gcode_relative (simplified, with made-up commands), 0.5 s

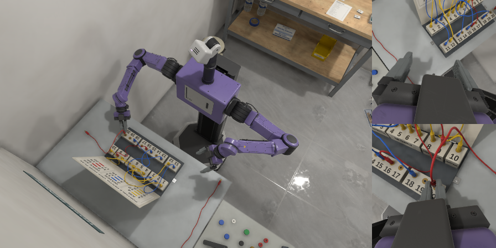R 479 -317 941, 55 47 -69, 65 -76 0, 11. L 418 223 1127, 47 -43 -77, -68 -73 -1, 94. Base. Camera 829 405 2477, -36 -25 -90, -59 81 1

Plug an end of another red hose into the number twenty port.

T1 G91 G1 X1.0 Y0.1 Z-21.3 A0.5 B-0.1 C0.0 S0.4
